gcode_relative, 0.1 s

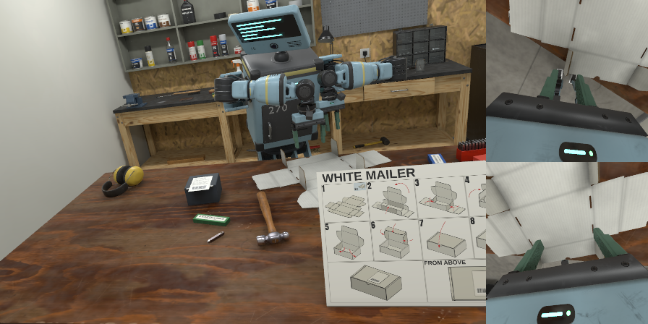R 505 -36 131, -1 1 -100, -1 -100 -1, 96. L 369 115 124, 14 0 -99, 0 -100 0, 34. Base. Camera 1824 -467 633, -92 11 -37, 18 97 -15

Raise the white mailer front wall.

T1 G91 G1 X-0.1 Y0.7 Z-8.0
